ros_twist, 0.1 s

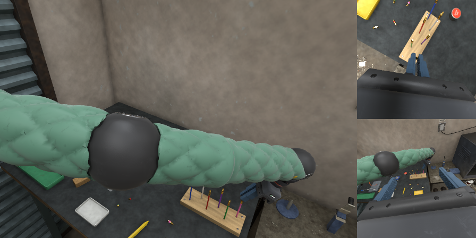R 636 -122 560, 53 78 -34, 83 -55 5, 110. L 953 255 145, -47 16 -87, 31 95 1, 7. Camera 648 -154 727, 12 83 -54, 99 -11 6

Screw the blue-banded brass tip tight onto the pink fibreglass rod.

right_twist: {linear: {x: 0.000, y: 0.000, z: 0.000}, angular: {x: 0.00, y: 0.00, z: 0.00}}
right_gripper: {position: 0.110}
left_twist: {linear: {x: 0.000, y: 0.001, z: -0.001}, angular: {x: 0.03, y: 0.04, z: -0.63}}
left_gripper: {position: 0.000}
